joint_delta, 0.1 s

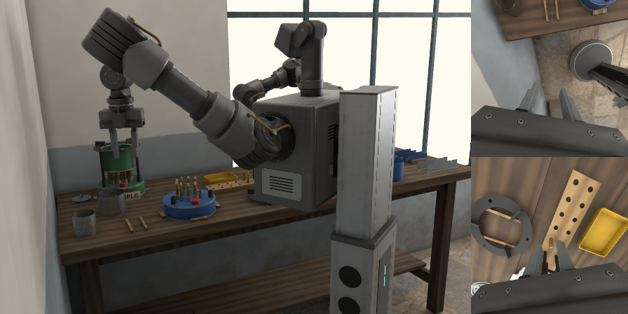R joints 117 40 -127 107 -66 14 -121, 512 -323 122, 0 1 -100, 100 8 0, 26. L joints 149 43 -129 116 -79 38 99, 431 350 320, 0 0 -100, -80 -61 0, 41. Torso joints 681. Base. Camera -462 1057 582, 58 -78 -25, -81 -59 -3

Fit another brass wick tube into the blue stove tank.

R468526513482484478436500 L500500499499500500498500 B500500500
